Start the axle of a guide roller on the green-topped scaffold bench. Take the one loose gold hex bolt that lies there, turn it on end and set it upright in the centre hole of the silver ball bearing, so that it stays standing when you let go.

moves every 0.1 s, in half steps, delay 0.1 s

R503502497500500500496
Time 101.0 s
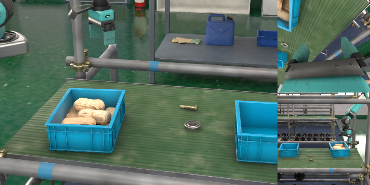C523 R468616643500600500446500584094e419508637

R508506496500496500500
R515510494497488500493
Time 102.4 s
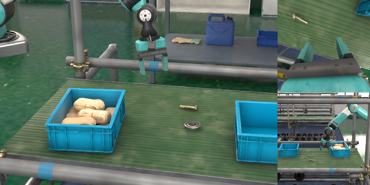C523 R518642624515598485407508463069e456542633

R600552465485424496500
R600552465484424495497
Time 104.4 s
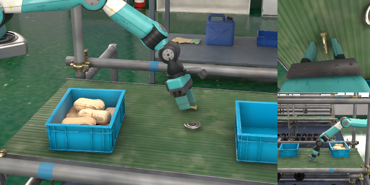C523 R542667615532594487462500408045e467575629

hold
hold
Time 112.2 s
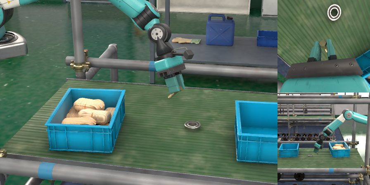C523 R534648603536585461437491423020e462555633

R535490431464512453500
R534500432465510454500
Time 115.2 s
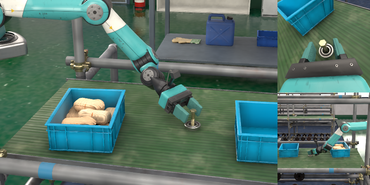C523 R543658580563537432426503433062e468586631

R488470518500500500511
R479450527
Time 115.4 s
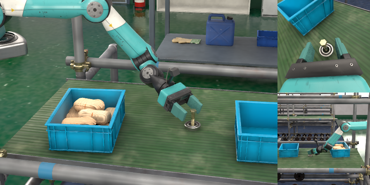C523 R541655582563537432426503433073e468582632

R471436533500500500510
R470432535
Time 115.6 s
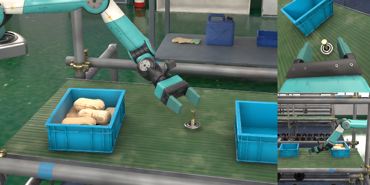C523 R538648585564537432426503432083e467573635

R475442531500500500511
R484458523
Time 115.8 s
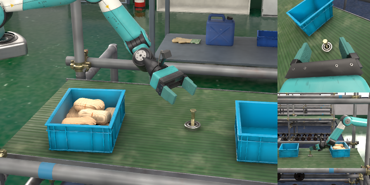C523 R535641589564537433427504432094e465565637

R491480511
R499494504
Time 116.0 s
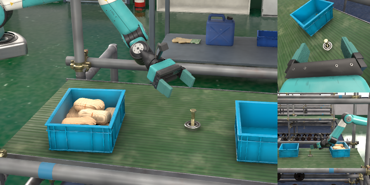C523 R534638590564537432426504432094e464562638

hold
hold
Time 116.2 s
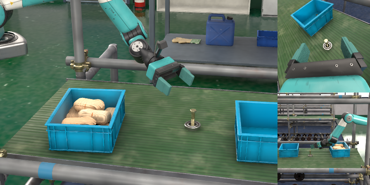C523 R534638591564537432426504432094e464562638

hold
hold
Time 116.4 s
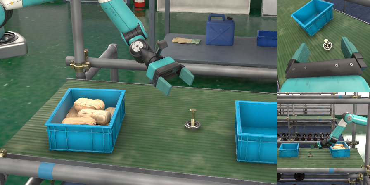C523 R534638591564537432426503432094e464562638

hold
R507508495
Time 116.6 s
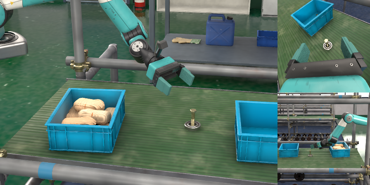C523 R534638591564537432426503432094e464562638

R508510493
hold
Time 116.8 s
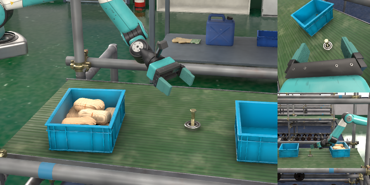C523 R534639590564537432426503432094e464562637

hold
hold
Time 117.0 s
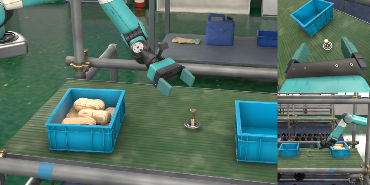C523 R534639590564537432426503432094e465563637

hold
hold
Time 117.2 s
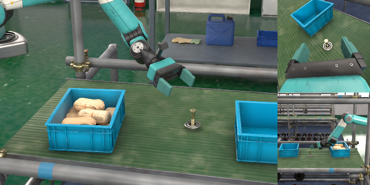C523 R534639590564537432426503432094e465563637

hold
hold
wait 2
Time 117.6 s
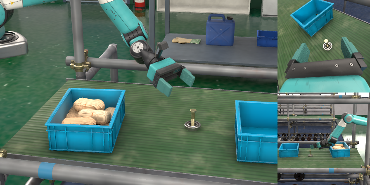C523 R534639590564537432426504432094e465563636

hold
hold
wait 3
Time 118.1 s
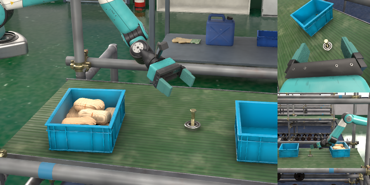C523 R534639590564537432426504432094e465563637

hold
hold
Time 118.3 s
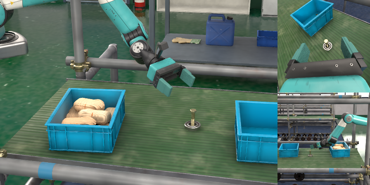C523 R534639590564537432426504432094e465563637

done
